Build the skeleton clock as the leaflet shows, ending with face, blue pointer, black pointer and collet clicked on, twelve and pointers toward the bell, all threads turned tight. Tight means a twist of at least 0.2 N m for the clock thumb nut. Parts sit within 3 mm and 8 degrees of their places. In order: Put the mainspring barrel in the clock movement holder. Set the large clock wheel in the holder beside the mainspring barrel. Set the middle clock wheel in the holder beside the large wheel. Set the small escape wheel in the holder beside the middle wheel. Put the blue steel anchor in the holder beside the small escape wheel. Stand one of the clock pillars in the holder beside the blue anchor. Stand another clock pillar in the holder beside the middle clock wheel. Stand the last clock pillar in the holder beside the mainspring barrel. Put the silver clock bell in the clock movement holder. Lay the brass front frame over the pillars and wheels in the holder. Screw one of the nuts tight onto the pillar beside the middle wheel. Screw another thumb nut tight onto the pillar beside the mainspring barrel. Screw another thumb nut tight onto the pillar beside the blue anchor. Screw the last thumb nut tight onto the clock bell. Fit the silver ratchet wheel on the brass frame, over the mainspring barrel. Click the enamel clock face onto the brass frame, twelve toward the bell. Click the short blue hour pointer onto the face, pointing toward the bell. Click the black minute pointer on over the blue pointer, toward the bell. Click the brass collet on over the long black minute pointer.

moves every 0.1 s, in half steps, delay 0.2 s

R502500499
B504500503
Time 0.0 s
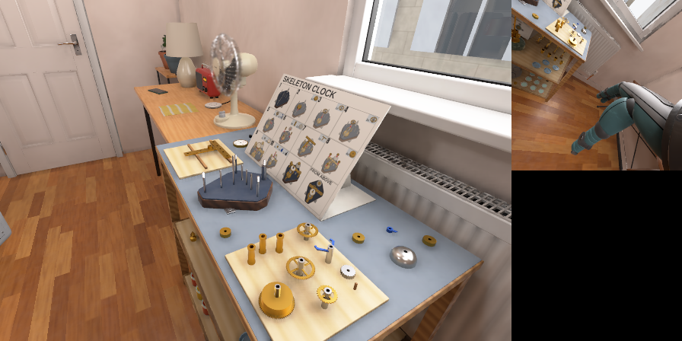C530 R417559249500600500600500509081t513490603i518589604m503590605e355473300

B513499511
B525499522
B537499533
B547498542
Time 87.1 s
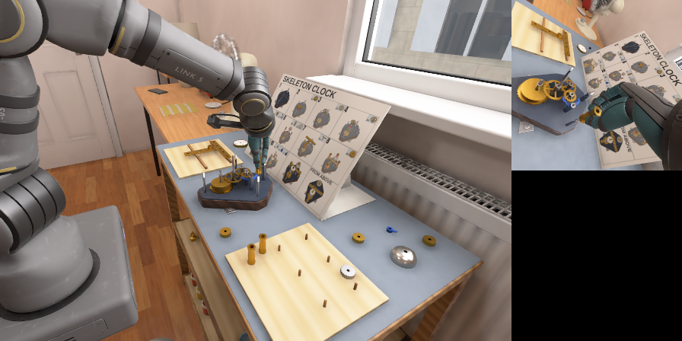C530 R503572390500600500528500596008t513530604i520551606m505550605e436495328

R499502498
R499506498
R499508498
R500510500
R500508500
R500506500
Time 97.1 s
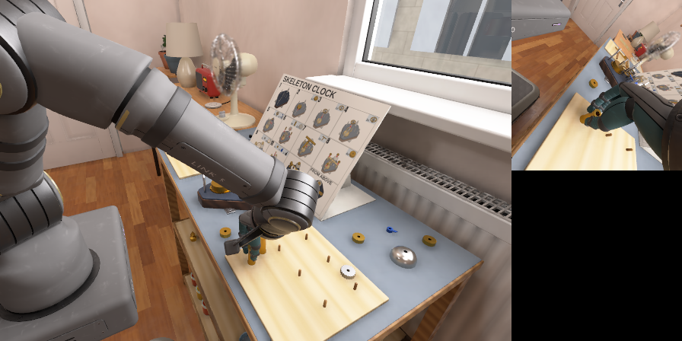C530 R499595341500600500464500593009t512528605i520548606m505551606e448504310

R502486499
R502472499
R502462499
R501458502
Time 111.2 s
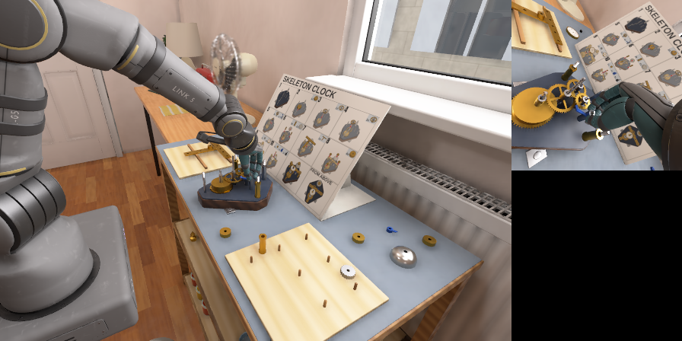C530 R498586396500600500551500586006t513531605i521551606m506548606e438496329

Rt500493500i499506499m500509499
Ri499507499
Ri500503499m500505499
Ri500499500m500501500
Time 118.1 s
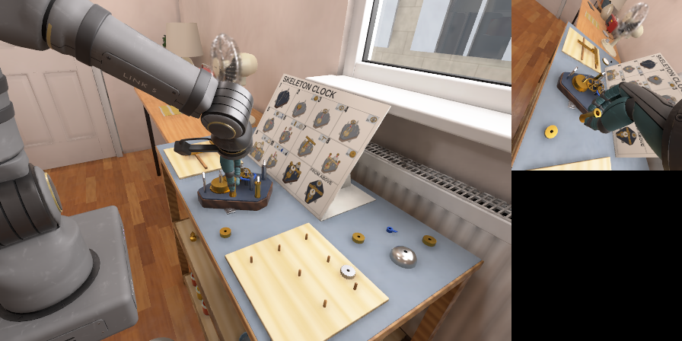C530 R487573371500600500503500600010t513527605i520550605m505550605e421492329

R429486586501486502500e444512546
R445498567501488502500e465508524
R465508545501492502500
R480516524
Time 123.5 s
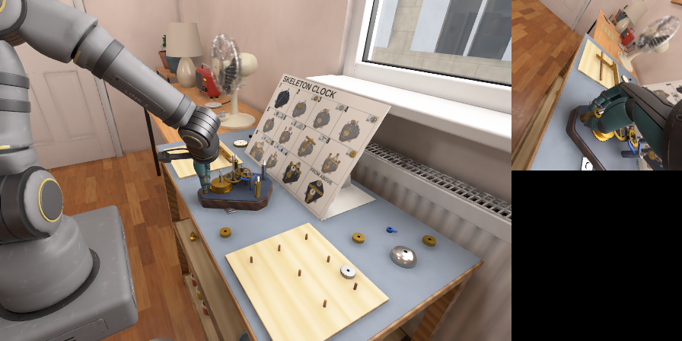C530 R469590394500600500489500599013t512526605i520552605m505551605e417495347

hold
hold
hold
hold
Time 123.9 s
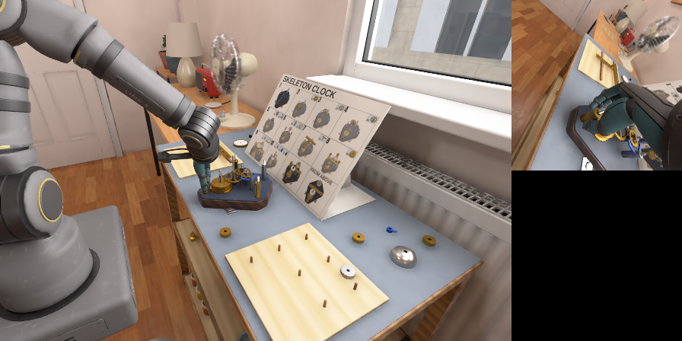C530 R469590394500600500490500599025t512521605i520558605m505558605e417495347

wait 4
R500496500
R500480500
R502462499
R501448497e516480412
R501442497e546484366
R502438499
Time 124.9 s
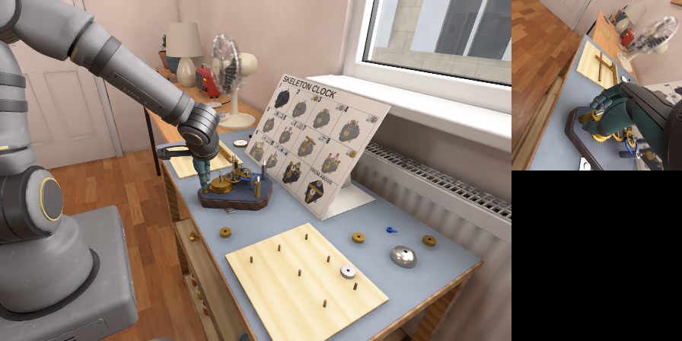C530 R468587394500600500489500599025t512520605i520558605m505558605e416494344

R503430501
R506426501
R504434500
R503452498
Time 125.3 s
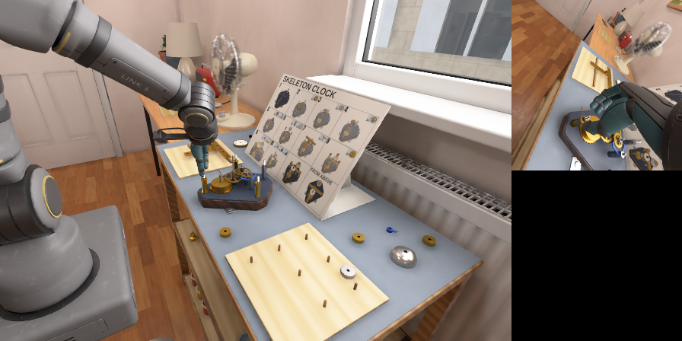C530 R468577394499600500489500599025t512520605i520558605m505558605e423492323

R502472499
hold
hold
hold
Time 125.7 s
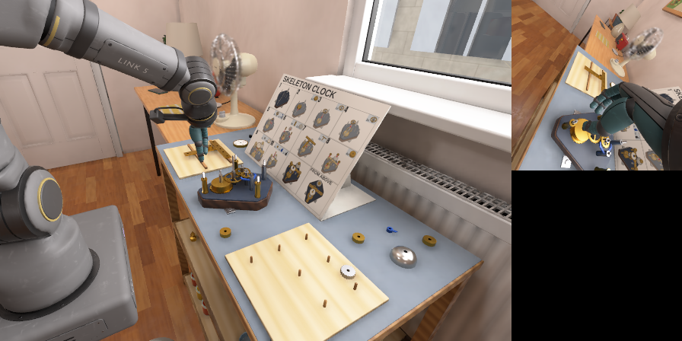C530 R469568394500600500490500599025t512520605i520558605m505558605e424493316

hold
R503498501
R509494499503502501500
R522488498506508501500
R538480497507514503500e507504493
R555470494508522505500e515506491
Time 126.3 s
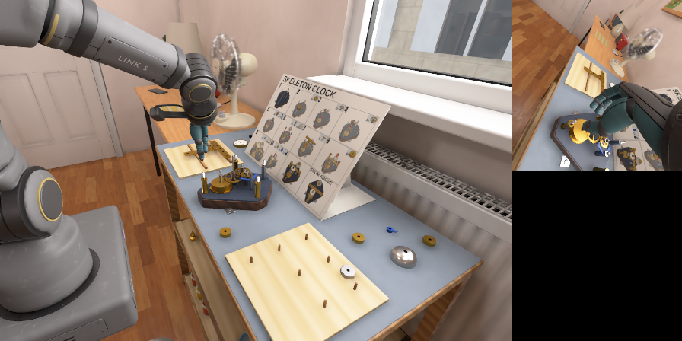C530 R469568394500600500490500599025t512520605i520558605m505558605e424493316

R570464492510528505500e520508487
R587460484512536509500e527508486
R601460477514542510500e533510484
R615464469513548513500e538512486
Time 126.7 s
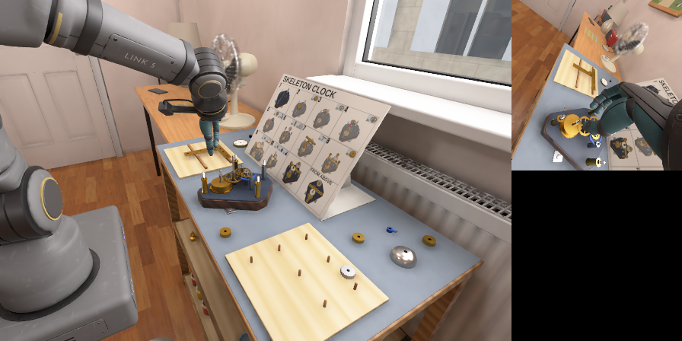C530 R476563393498600504500496600025t512520605i520558605m505558605e426494315

R626470457514552515500e544516487
R636480446511556517500
R642494433509560518500
R646508424505562520500e556522503
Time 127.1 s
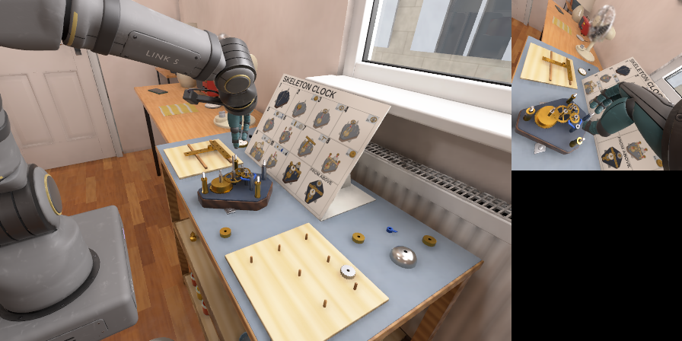C530 R494557389493599513526489596025t512520605i520558605m505558605e432495312

R646520412503564520500e557524509
R641530405497564518500e555524517
R635538400493564516500e554524523
R627540398487562513500e551526529
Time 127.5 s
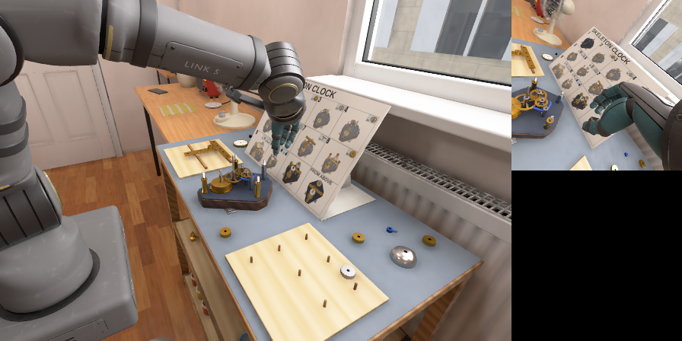C530 R517557377487597521558490581025t512520605i520558605m505558605e441499312

R618538399485560509500e547524534
R606532401482558504500e543524539
R594522409478554499500e535522542
R584510415476548496500e532520544
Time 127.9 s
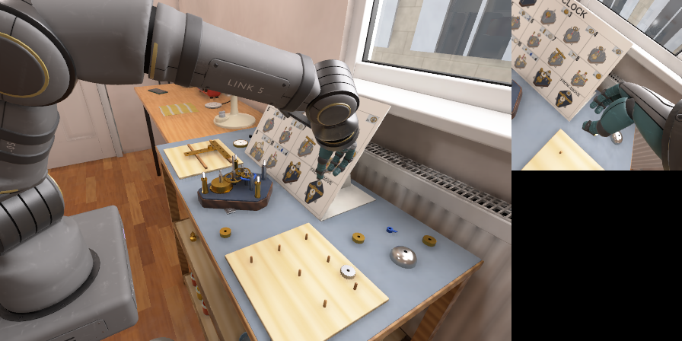C530 R539564361485597521583500556025t512520605i520558605m505558605e451504316

R572498427477542493500e526518543
R564488439478536490500e521516541
R554480450479530489500e516514537
R542476462481524488500e512512535
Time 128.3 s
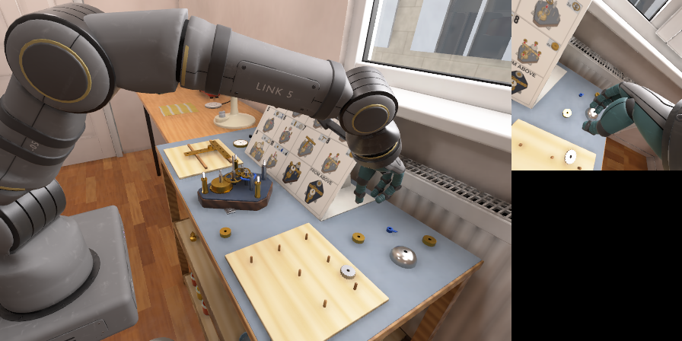C530 R553566346490599513595506530025t512520605i520558605m505558605e457508323

R534476472484518489500e508508528
R524480483488514491500e504506521
R517486489e504504514
Re500502507
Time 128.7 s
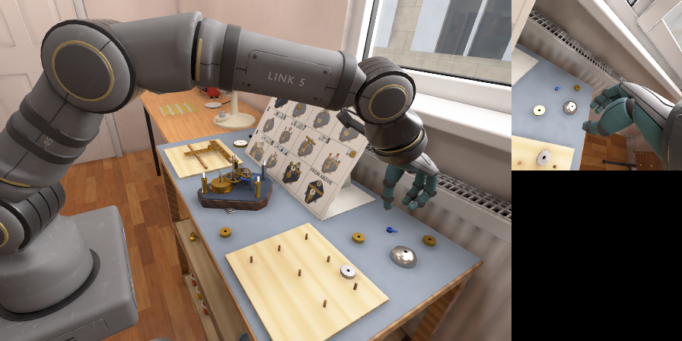C530 R561563339497600503599502515025t512520605i520558605m505558605e459510328

hold
R500498500499500498500
hold
hold
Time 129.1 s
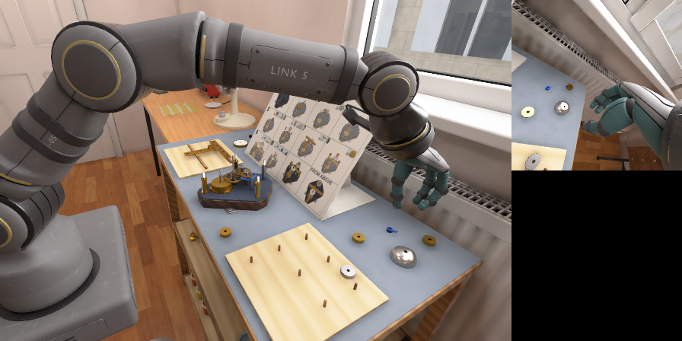C530 R563562337499600500599501511025t512520605i520558605m505558605e460510330

hold
R509500504t500496500i500504500m500505500
R521506511t500490500i500510500m500510500
R538530519t500485500i500515500m500515500
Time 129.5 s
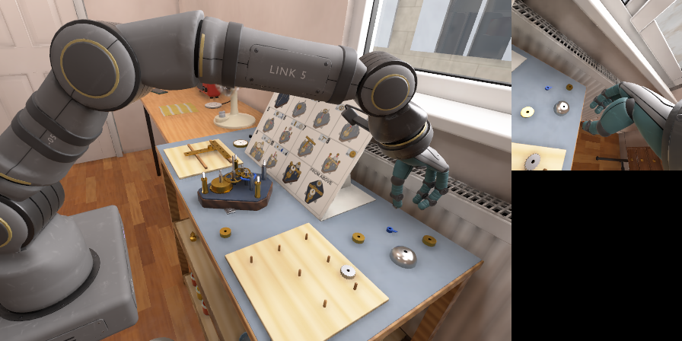C530 R563562337500600500599500511025t512520605i520558605m505558605e459510330

R548558524t500485500i500515500m500515500
R552588527
R550604528
R541610524
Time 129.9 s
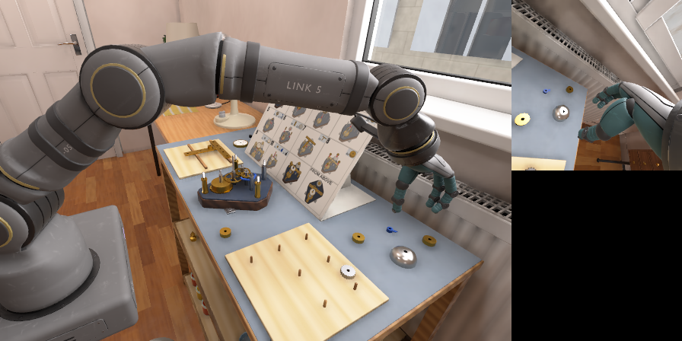C530 R569567340500600500599500511056t512506605i520574606m505574606e464516331

R529602517
R518584510
R508566505
R504546502
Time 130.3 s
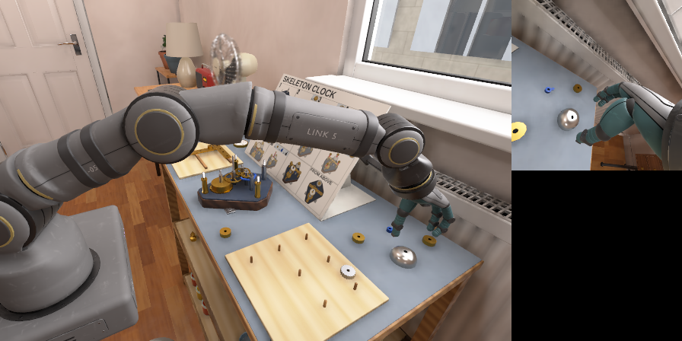C530 R576584344500600500599500511062t512502605i520576605m505577605e472528333

R500532500
R500520500
R499514498
hold
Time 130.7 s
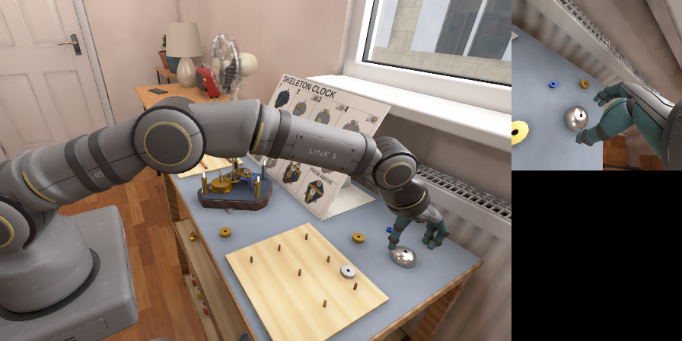C530 R577592345500600500599500511062t512502605i520576605m505577605e474532333

hold
hold
hold
R501510506
R502522511
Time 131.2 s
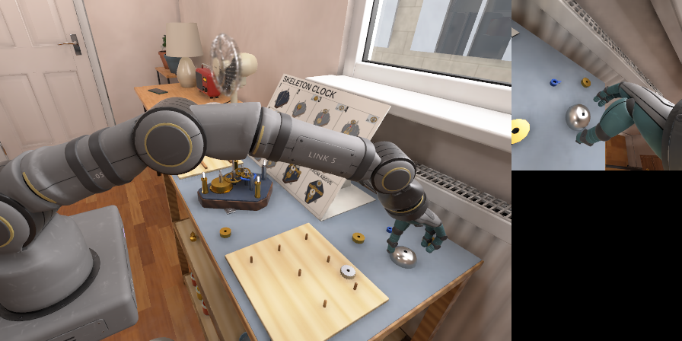C530 R576594344500600500599500511062t512502605i520576605m505577605e474532333

R502534511
R500536507
R499532503
R501524502
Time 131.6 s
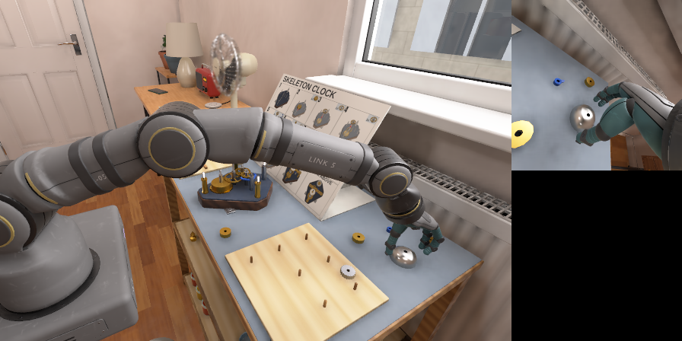C530 R577597346500600500599500511062t512502605i520576605m505577605e474534334

R500516500
R500512500
hold
hold
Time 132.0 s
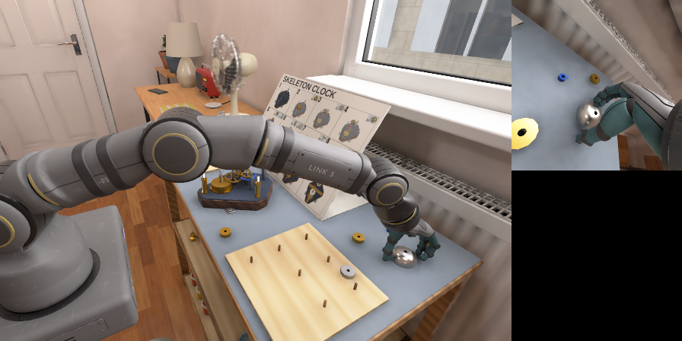C530 R577601346500600500599500511062t512502605i520576605m505577605e475536334

hold
R500500500
R500498500i500499500m500499500
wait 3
Ri500501500m500501500
hold
R497498499
hold
hold
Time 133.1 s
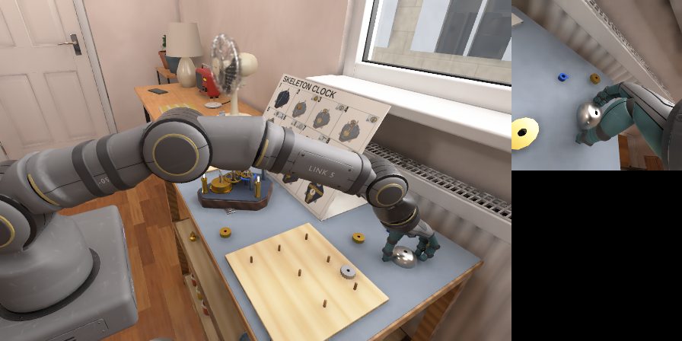C530 R577602346500600500599500511062t512502605i520576605m505576605e475536334

hold
hold
Rt500503500i500496500m500495500
hold
Ri500496500m500495500
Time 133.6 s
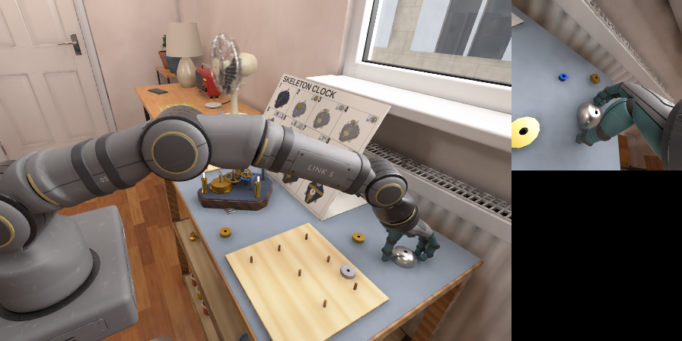C530 R576601346500600500599500511062t512502605i520576605m505577605e475535334

Rt500503500i500496500m500495500
Ri500496500m500495500
Rt500503500i500496500m500495500
Rt500503500i500495500m500495500
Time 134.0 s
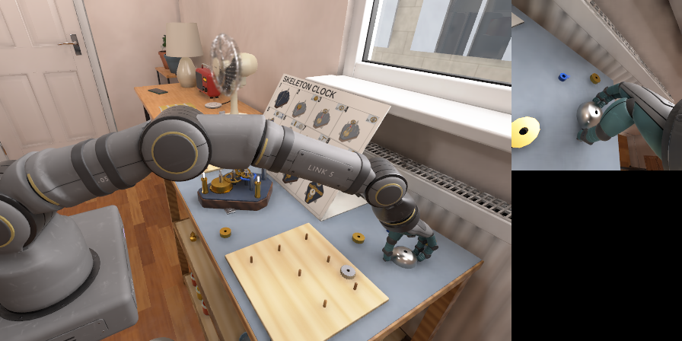C530 R576601346500600500599500511053t512505605i520571605m505570605e475535334

Ri500495500m500495500
Rt500503500i500495500m500495500
Rt500499500i500495500m500495500
Rt500502500i500499500m500499500
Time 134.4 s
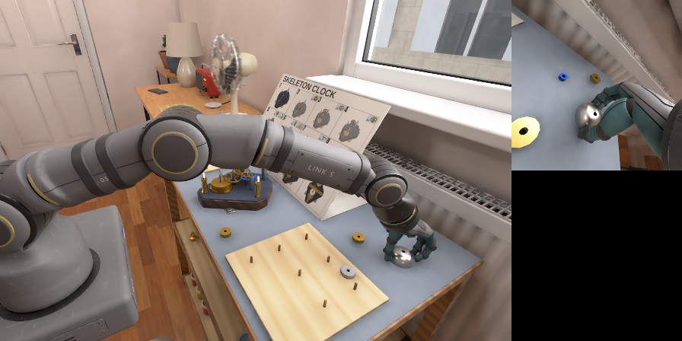C530 R576601346500600500599500511045t512508605i520566606m505565605e475535334

Rt501506499i500499499m500499499
hold
Rt500507499i500498499m500498499
Rt500506500i500496500m500496500
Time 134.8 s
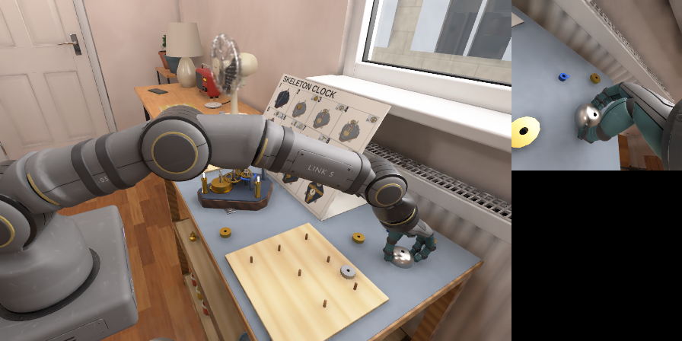C530 R576601346500600500599500511044t513508605i520565605m505564605e475535334

hold
hold
R500486500
R500476500
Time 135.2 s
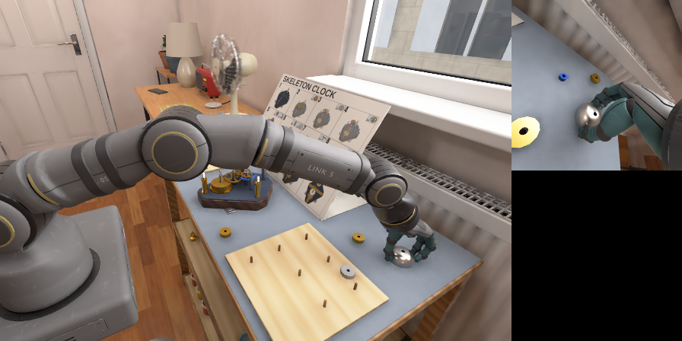C530 R576601346500600500599500511043t513508604i520565605m505563606e475535334

R500464500
R500460500
R500458500
R500458500
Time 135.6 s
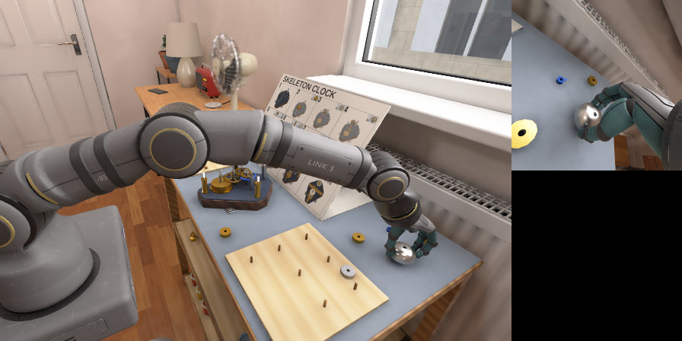C530 R576598346500600500599500511043t513508605i520564605m505563606e474534334

R500456500
R500456500
R500458500
R498456501
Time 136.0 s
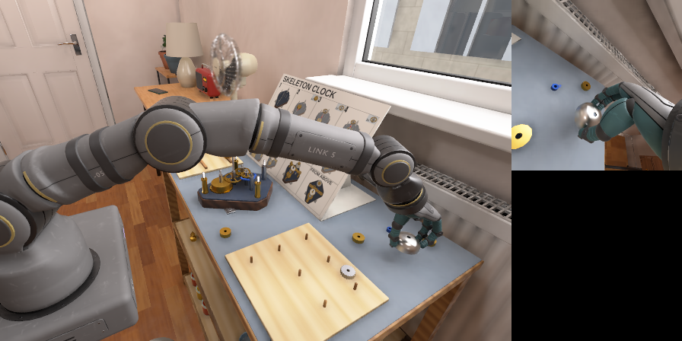C530 R577591346500600500599500511043t513508605i520564605m505563606e474532334

R491446508500496500500
R479436520500488500500
R457432541500476500500
R435432559500466500500
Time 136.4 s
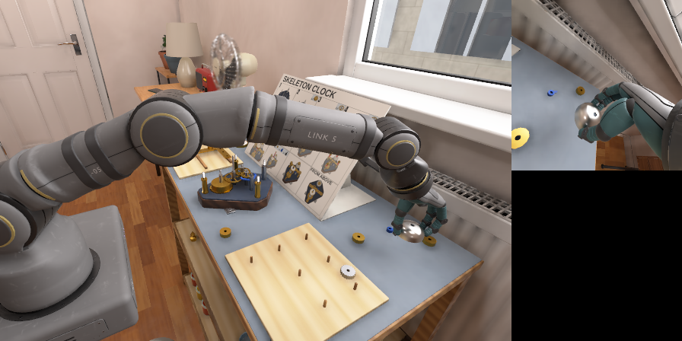C530 R576583347500600500599500512043t513508605i520564605m505563606e473530334

R420440573501458502500
R412448578501454502500
R410458582501452502500
R408464583500450500500
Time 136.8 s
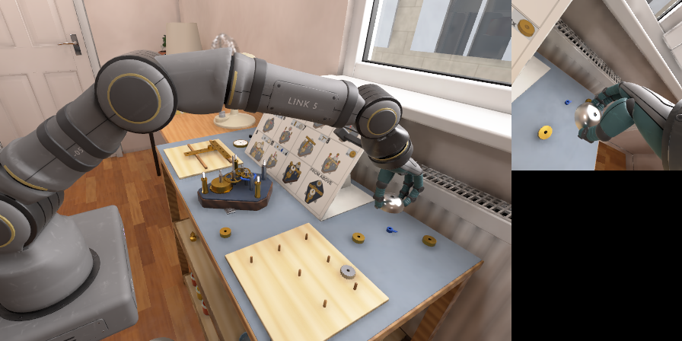C530 R566573356500600500595500531043t513508605i520564605m505563606e466518334

R409470585500450500500
R410474582501450502500
R410478582499450503500
R408482583499450503500
